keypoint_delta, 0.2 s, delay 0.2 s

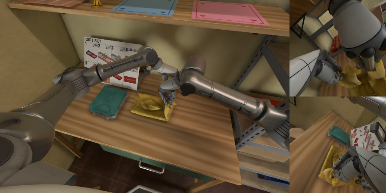R 117 514 414, 19 98 -5, -87 19 46, 0, tips 17 39 134, 26 53 135, 4 52 135, -11 51 131. L 151 515 523, 20 98 -6, -97 21 10, 0, tips 17 -39 135, 27 -54 136, 5 -56 136, -11 -51 132. Base. Head 16 49. Camera 670, 0 75 66, 100 0 0

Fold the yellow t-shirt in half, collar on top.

R474499508502501500502501500t504535483i493480490m501491495r500500500 L473501508505499501504498501t505462481i492522489m501512494r500500500 B500500500 E500500
